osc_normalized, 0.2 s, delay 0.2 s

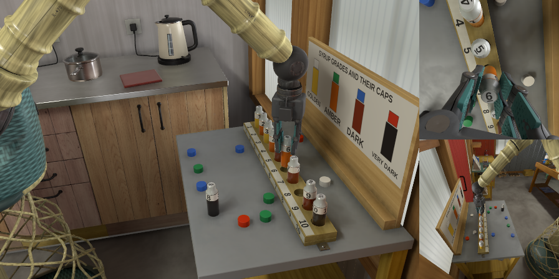R 752 -523 974, 0 0 -100, 60 -80 0, 28. Base. Camera 126 -1179 1497, 44 76 -49, 84 -53 -7

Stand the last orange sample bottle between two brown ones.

[-0.001, 0.000, -0.074, 0.000, 0.000, 0.000, 0.67, 0.000, 0.000, 0.000]
